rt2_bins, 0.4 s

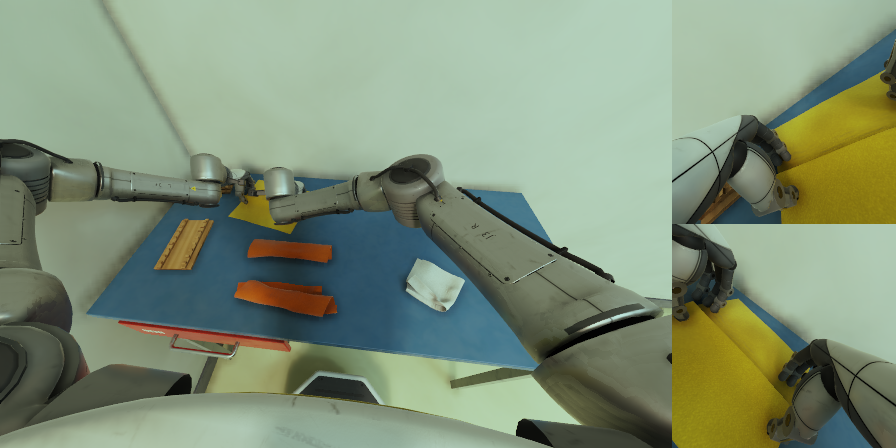R 674 220 150, 0 0 -100, 100 0 0, 54, tips 13 15 134, 25 85 135, 7 86 135, -11 86 132. L 720 408 148, 1 0 -100, -100 0 -1, 36, tips 15 -26 133, 24 -77 135, 7 -79 135, -12 -74 132. Base. Head 6 50. Camera 133 11 736, 64 7 -77, 11 -99 0

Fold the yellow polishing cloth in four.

0 131 128 126 128 128 128 98 127 125 128 128 131 128 128 132 128 128 130 128 127 128 128 128 128 128 137 128 133 128 128 125 128 128 126 128 128 121 128 128 128 128 128 128
